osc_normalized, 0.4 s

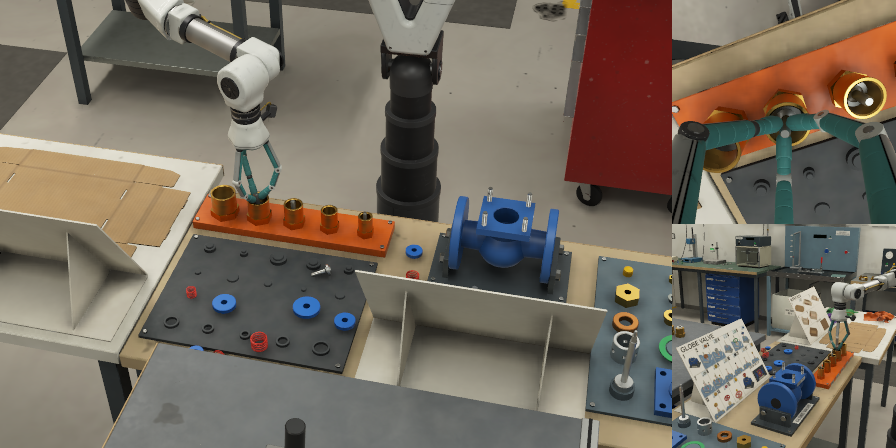R 398 -267 77, -2 2 -100, 76 65 0, 6, tips 0 -8 199, 8 4 199, -9 5 199. Base. Camera 2018 333 1445, -74 -19 -65, -24 97 -2

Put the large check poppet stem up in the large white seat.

[0.000, 0.000, 0.000, 0.000, 0.000, 0.000, 0.90, 0.000, -0.034, 0.008, 0.084, 0.026, 0.029, -0.081, 0.038, 0.029, 0.000, 0.000, 0.000]
